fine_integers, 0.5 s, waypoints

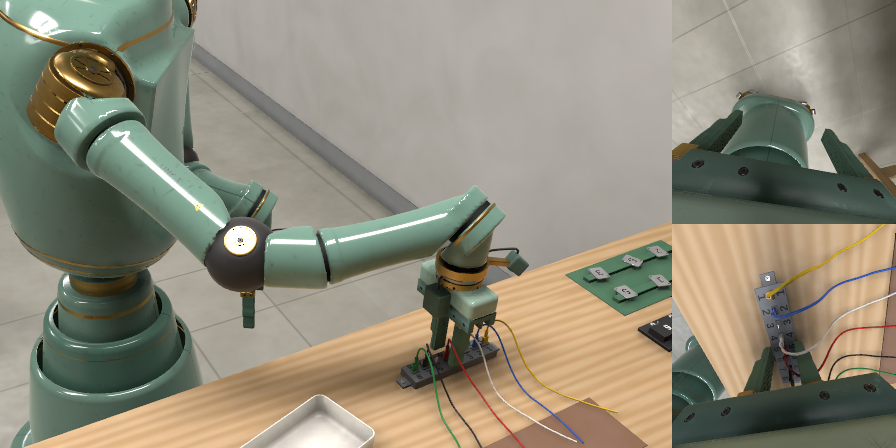R 606 -328 853, -1 0 -100, 57 -82 0, 30. L 285 -8 670, 0 0 -100, 0 -100 0, 110. Camera 462 -1193 1555, -2 86 -51, 100 6 5
60618,-32837,85342,-29967,-9395,177,2984,28490,-801,66971,-31407,5,9,11000

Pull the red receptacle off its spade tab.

60608,-32856,85108,-29979,-9392,136,0,28435,-819,66959,-31405,3,6,11000
